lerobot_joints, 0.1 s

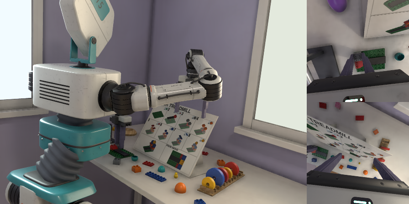R joints 105 50 -83 92 -79 108 -136, 474 -284 264, 0 0 -100, 0 -100 0, 128. L joints 90 26 -106 102 -93 75 -117, 424 82 25, 0 0 -100, -24 -97 0, 31. Torso joints 282. Base. Camera -829 -948 584, 82 54 -19, 57 -82 7
{"right_j1.pos": 105.4, "right_j2.pos": 50.2, "right_j3.pos": -83.3, "right_j4.pos": 91.6, "right_j5.pos": -79.1, "right_j6.pos": 108.1, "right_j7.pos": -136.2, "right_grip.pos": 100, "left_j1.pos": 90.4, "left_j2.pos": 26.0, "left_j3.pos": -105.6, "left_j4.pos": 102.4, "left_j5.pos": -93.2, "left_j6.pos": 74.7, "left_j7.pos": -117.0, "left_grip.pos": 24, "t1.pos": 281.8, "forward.pos": 0.0, "left.pos": 0.0, "turn_left.pos": 0.0}

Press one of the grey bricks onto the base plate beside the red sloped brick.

{"right_j1.pos": 105.5, "right_j2.pos": 50.1, "right_j3.pos": -83.3, "right_j4.pos": 91.5, "right_j5.pos": -79.1, "right_j6.pos": 108.2, "right_j7.pos": -136.3, "right_grip.pos": 100, "left_j1.pos": 90.3, "left_j2.pos": 26.0, "left_j3.pos": -105.6, "left_j4.pos": 102.3, "left_j5.pos": -93.3, "left_j6.pos": 74.6, "left_j7.pos": -117.0, "left_grip.pos": 36, "t1.pos": 281.8, "forward.pos": 0.0, "left.pos": 0.0, "turn_left.pos": 0.0}
